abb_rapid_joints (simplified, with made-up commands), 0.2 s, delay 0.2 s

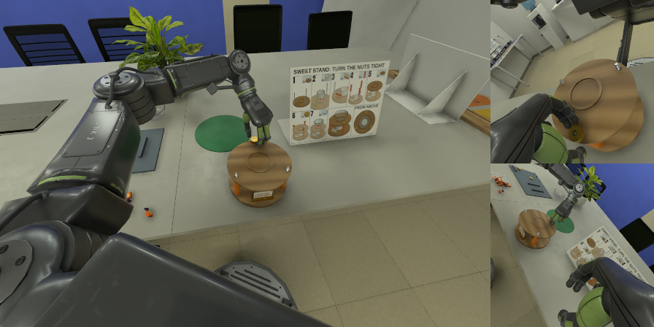R joints 130 67 -97 89 -54 89 151, 423 -319 344, -2 -2 -100, 51 86 -3, 36, tips 15 21 125, 23 72 125, 6 73 125, -10 40 66, -22 39 60. L joints 95 33 -95 68 132 -87 -86, 505 143 129, 0 0 -100, 49 87 0, 37, tips 15 -21 124, 24 -73 125, 6 -73 126, -10 -41 60, -22 -40 54. Torso joints 295. Base. Head 20 50. Camera 94 26 509, 60 22 -77, 34 -94 0
T_ROB_R: MoveAbsJ [130.4,67.1,-97.5,89.3,-54.2,89.3,151.4], v10, fine, tool0;
T_ROB_R: g_MoveTo 36.0;
T_ROB_R: Set_thumb [15.1,21.2,124.6];
T_ROB_R: Set_index [23.1,72.0,125.2];
T_ROB_R: Set_middle [5.8,72.6,125.2];
T_ROB_R: Set_ring [-9.7,40.0,65.9];
T_ROB_R: Set_little [-21.5,38.7,59.7];
T_ROB_L: MoveAbsJ [95.2,33.2,-95.1,67.9,131.7,-86.5,-86.0], v10, fine, tool0;
T_ROB_L: g_MoveTo 37.3;
T_ROB_L: Set_thumb [15.0,-20.8,124.0];
T_ROB_L: Set_index [23.9,-73.2,125.2];
T_ROB_L: Set_middle [5.7,-72.9,125.6];
T_ROB_L: Set_ring [-9.8,-41.4,60.0];
T_ROB_L: Set_little [-21.6,-39.8,54.3];
Set_torso [295.5];
Set_base [0.0,0.0,0.0];
Set_head [20.1,50.4];

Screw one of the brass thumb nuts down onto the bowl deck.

T_ROB_R: MoveAbsJ [130.4,67.0,-97.4,89.1,-54.2,89.4,151.3], v10, fine, tool0;
T_ROB_R: g_MoveTo 36.2;
T_ROB_R: Set_thumb [15.3,21.4,124.8];
T_ROB_R: Set_index [23.2,71.9,125.2];
T_ROB_R: Set_middle [5.8,72.7,125.2];
T_ROB_R: Set_ring [-9.7,40.0,65.0];
T_ROB_R: Set_little [-21.3,38.6,59.7];
T_ROB_L: MoveAbsJ [102.2,47.3,-103.1,93.2,118.7,-53.7,-35.5], v600, fine, tool0;
T_ROB_L: g_MoveTo 36.9;
T_ROB_L: Set_thumb [15.1,-21.0,124.0];
T_ROB_L: Set_index [23.9,-72.7,125.1];
T_ROB_L: Set_middle [5.7,-73.1,125.5];
T_ROB_L: Set_ring [-9.9,-39.4,64.0];
T_ROB_L: Set_little [-20.8,-39.5,59.2];
Set_base [-0.1,0.2,0.0];
